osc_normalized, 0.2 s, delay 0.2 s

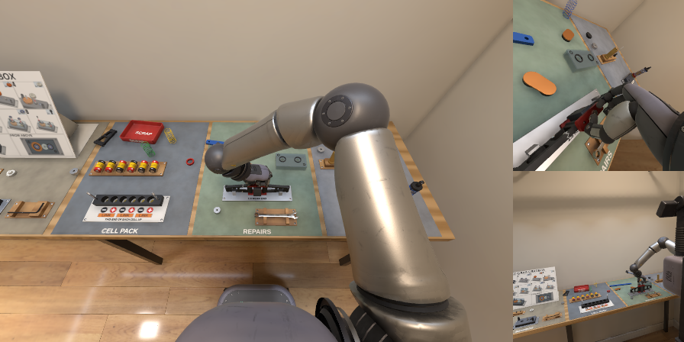R 447 -4 70, 1 0 -100, 25 -97 0, 8, tips 14 25 90, 15 54 92, 5 36 62, -8 34 55. Base. Head 0 56. Camera 122 0 620, 56 0 -83, 0 -100 0

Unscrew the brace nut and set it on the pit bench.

[0.001, 0.003, 0.002, 0.000, 0.000, -0.633, 0.80, 0.000, 0.000, 0.000, 0.000, 0.000, 0.000, 0.000, 0.000, 0.000, 0.000, 0.000, 0.000, 0.000, 0.000, 0.000, 0.000, 0.000]
